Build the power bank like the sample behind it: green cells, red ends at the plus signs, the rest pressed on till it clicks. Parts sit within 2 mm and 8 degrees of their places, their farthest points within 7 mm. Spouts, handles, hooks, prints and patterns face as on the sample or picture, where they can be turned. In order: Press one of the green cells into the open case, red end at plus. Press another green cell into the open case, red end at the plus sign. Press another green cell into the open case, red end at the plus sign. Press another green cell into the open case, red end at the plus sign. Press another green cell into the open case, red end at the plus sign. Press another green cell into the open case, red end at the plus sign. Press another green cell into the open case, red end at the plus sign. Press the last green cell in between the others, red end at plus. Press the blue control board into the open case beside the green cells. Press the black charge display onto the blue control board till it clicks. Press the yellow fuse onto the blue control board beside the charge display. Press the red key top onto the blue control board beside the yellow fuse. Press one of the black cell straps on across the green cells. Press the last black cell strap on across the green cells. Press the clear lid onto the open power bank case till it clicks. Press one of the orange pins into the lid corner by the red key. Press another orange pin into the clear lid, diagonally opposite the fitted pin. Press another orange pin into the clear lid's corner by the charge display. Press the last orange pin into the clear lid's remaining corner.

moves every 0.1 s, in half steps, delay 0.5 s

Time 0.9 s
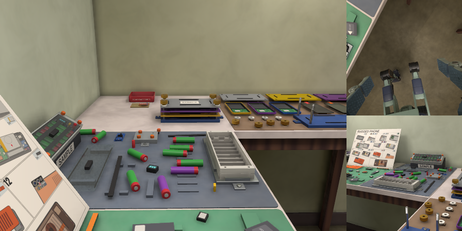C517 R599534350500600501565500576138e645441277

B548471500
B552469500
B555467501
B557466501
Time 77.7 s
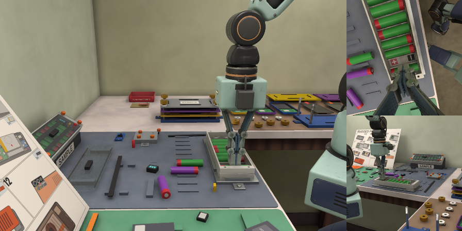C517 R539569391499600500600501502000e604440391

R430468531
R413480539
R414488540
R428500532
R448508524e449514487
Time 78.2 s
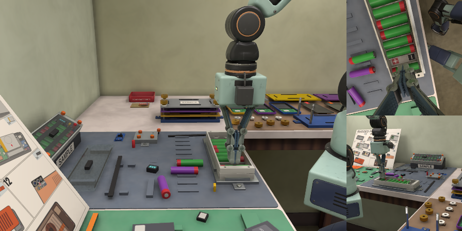C517 R538566391499600500600501502000e606440391

R473506512
R491502503
hold
hold
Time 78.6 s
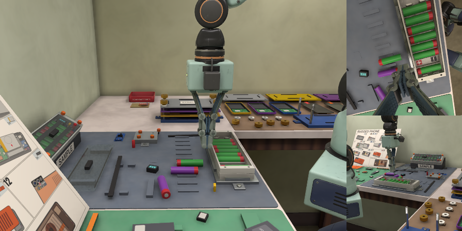C517 R521561399500600500600500502000e593442390

hold
hold
hold
R501498499
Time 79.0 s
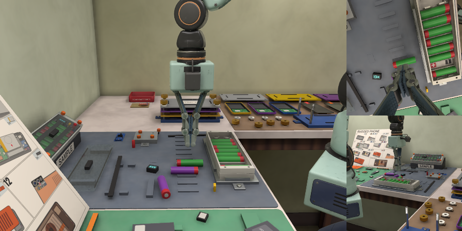C517 R514562402500600500600500502000e586444388

hold
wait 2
R500502500500500500540
R500500500500500500540
R500500500500500500540
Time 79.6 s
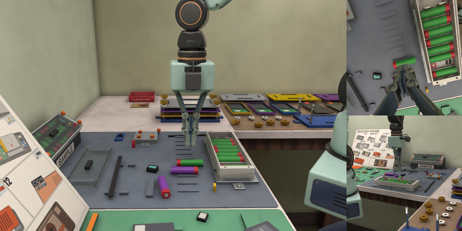C517 R514562402499600500600501502000e587443388

R500500500500500500540
R500500500500500500540
R500500500500500500540
R500500500500500500528
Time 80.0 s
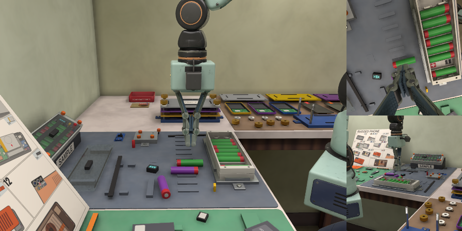C517 R514562402499600500600501502000e587443388

hold
hold
hold
R500504500
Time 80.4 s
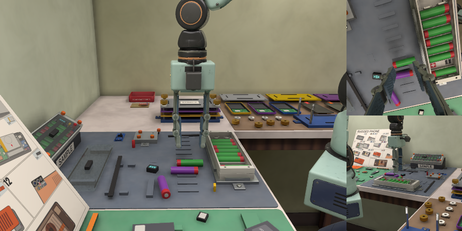C517 R514562402499600500600501502050e587443388

R500520500500498500500
R500536500
R500542500
R500538500
R500530500
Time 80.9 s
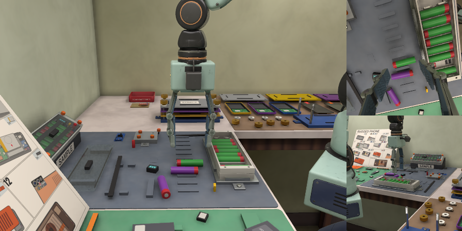C517 R514562402499600500600501502071e587443388

R500520500
R500510500
hold
hold
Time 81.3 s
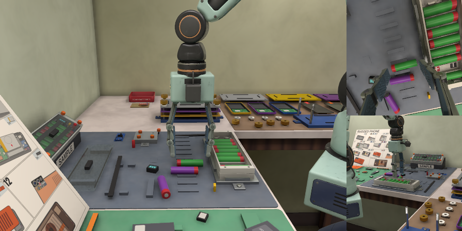C517 R514569402500600500600500503071e583445388

hold
R500500500500500500488
hold
hold
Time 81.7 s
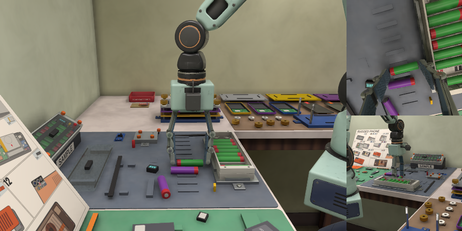C517 R514573402500600500600500503071e579446387

hold
R500488500
R500468500500500500492
R513452496
R539448488
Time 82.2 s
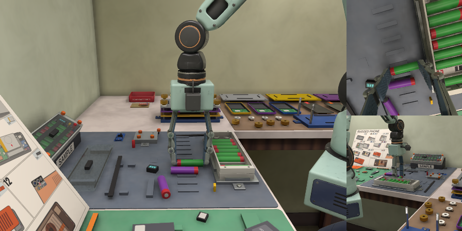C517 R514573402499600500600501503065e579446387

R566456482
R580470477
R580486477
R571498479500502497500
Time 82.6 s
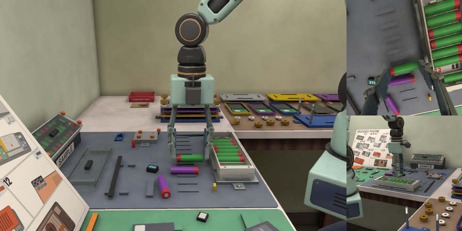C517 R514568402499600500600501503065e582445388

R554508485
R530516491
R513516496
hold
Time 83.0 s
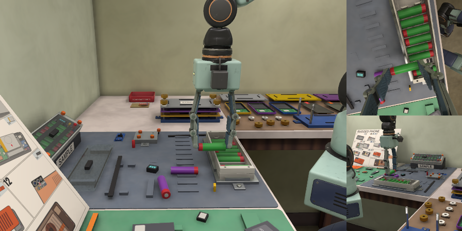C517 R529560397498600500600502503065e600441390

hold
hold
hold
R500508500
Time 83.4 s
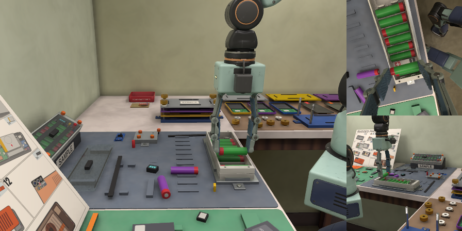C517 R539562395500600500600500502065e610440393

R500516500
R500518500
R500516500
hold
R500502500
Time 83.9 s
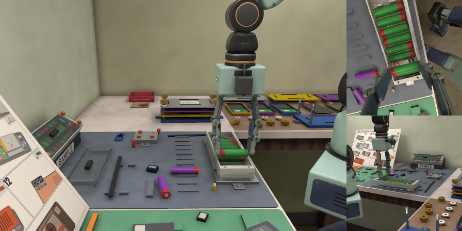C517 R539563395500600500600500502065e609440393

hold
hold
R500500500500500500510
R500500500500500500506
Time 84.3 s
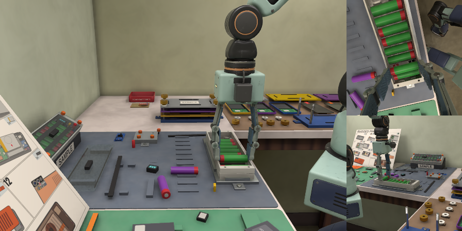C517 R539567395500600500600500502065e606440392

hold
hold
R500496500
R500486500
R500486500
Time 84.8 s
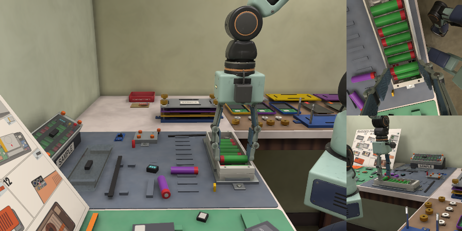C517 R539567395500600500600500502065e606440392

R500492500
hold
hold
hold
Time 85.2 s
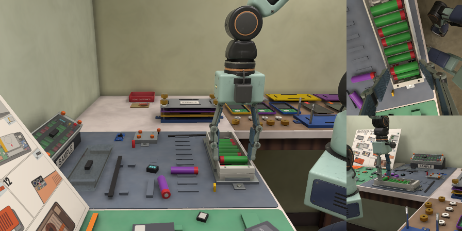C517 R539567395500600500600500502071e606440392

R500502500500500500460
R500502500500500500460
R500500500500500500460
R500500500500500500460
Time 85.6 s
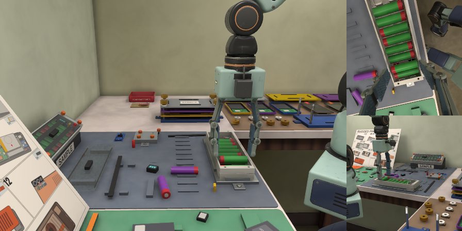C517 R539564395500600500600500502071e608440392

R500500500500500500460
R500500500500500500463
hold
hold
hold
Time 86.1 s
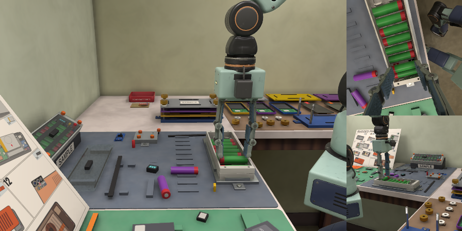C517 R539565395500600500600500502044e608440392

hold
R500506500
R500516500
R500522500
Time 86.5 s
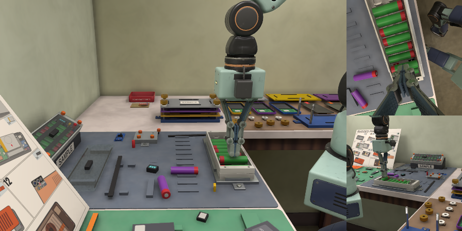C517 R539565395500600500600500502000e608440392

R501524501
R500526500
R500526500
hold
R500514500
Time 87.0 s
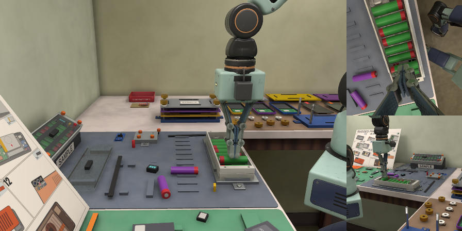C517 R539566395500600500600500502000e607440392

R500510500
R500508500
hold
hold
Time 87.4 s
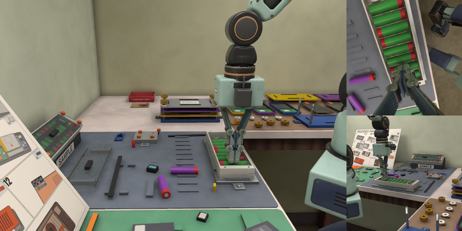C517 R539569395499600500600501502000e604440391

R499488501500496500500
R491468505500488500500
R471462522500462500500
R447472540500436500500
R435482548499426499500
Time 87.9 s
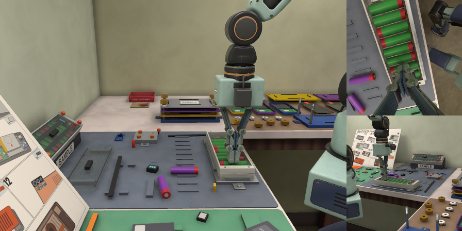C517 R539569395500600500600500502000e604440391

R435488548500424500500
R435492551501422501500
R435494551501422501500
R434496549500422500500
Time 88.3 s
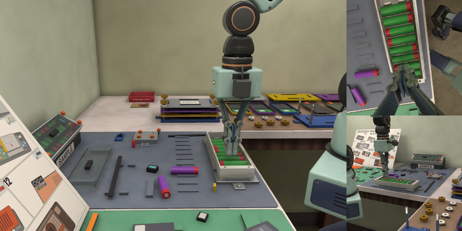C517 R537565396499600500599501510000e606440392

R434496549500422500500
R435498551501424501500e439520508
R436498549501424501500
R434498549501422501500
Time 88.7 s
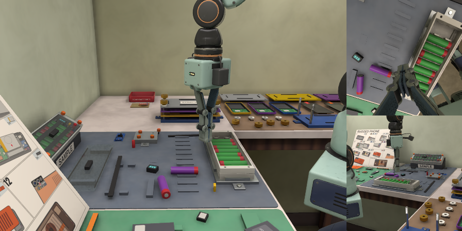C517 R522561408500600500574500567000e593442391

R434500549500422503500
R435500551500424503500
R435502551501424501500
R434504549500422500500
